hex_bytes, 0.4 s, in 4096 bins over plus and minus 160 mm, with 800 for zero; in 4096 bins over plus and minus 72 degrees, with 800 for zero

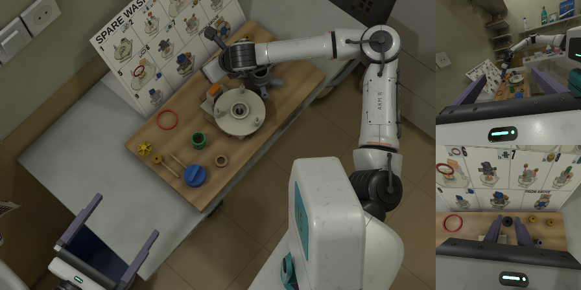R -52 1403 765, -32 87 38, 76 0 64, 36. L -215 1165 287, 52 7 85, 84 9 -53, 128. Camera 1493, -2 93 36, 100 2 0

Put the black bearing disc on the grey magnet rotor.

7A47F7934800800800B75800800800800800800000
